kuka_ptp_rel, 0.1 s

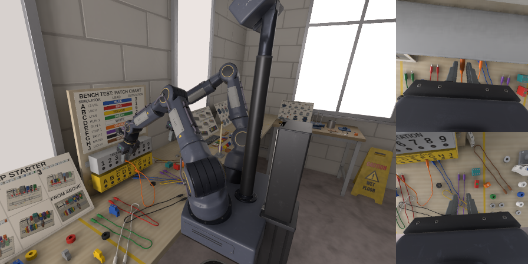R joints -8 24 -2 104 -31 42 25, 504 -202 262, 26 0 -97, 0 -100 0, 20. L joints -42 65 -43 74 20 34 6, 641 39 180, 39 0 -92, 0 -100 0, 20. Torso joints 583. Base. Camera -181 680 679, 47 -82 -32, -86 -51 4

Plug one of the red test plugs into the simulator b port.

L: PTP_REL {A1 -0.90, A2 -1.66, A3 -0.29, A4 1.31, A5 -0.36, A6 0.90, A7 -0.03}
